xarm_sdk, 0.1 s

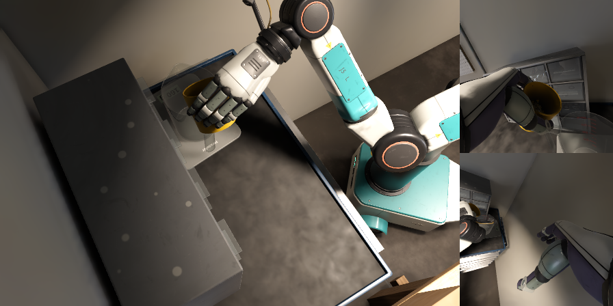R 443 84 1525, 0 0 -100, 100 0 0, 93, tips 15 -10 122, 21 103 119, 4 105 123, -13 105 119, -28 101 98. L 622 410 1207, 52 26 -81, -19 -89 -42, 71, tips 16 -1 123, 21 -88 123, 4 -85 123, -13 -83 120, -28 -81 106. Camera 480 755 1819, 11 -39 -92, -96 -27 -1
right.set_servo_cartesian([443.4, 84.4, 1525.3, -180.0, 0.0, 90.0])
right.set_gripper_position(850)
right.move_thumb(14.8, -9.7, 122.0)
right.move_index(21.3, 103.4, 119.1)
right.move_middle(3.9, 105.1, 122.9)
right.move_ring(-12.6, 105.4, 119.5)
right.move_little(-28.4, 101.5, 98.4)
left.set_servo_cartesian([621.6, 410.0, 1206.9, -152.8, -24.5, -24.3])
left.set_gripper_position(647)
left.move_thumb(16.1, -0.6, 123.0)
left.move_index(21.1, -88.1, 122.9)
left.move_middle(4.3, -84.8, 123.2)
left.move_ring(-12.6, -83.2, 119.8)
left.move_little(-27.8, -81.0, 106.3)

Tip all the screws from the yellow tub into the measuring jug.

right.set_servo_cartesian([443.2, 84.3, 1525.4, -180.0, 0.0, 90.0])
left.set_servo_cartesian([623.4, 409.0, 1206.2, -152.2, -22.3, -24.5])
left.set_gripper_position(514)
left.move_thumb(16.2, -27.9, 119.7)
left.move_index(20.9, -74.5, 123.7)
left.move_middle(4.7, -72.7, 121.7)
left.move_ring(-12.6, -80.0, 119.7)
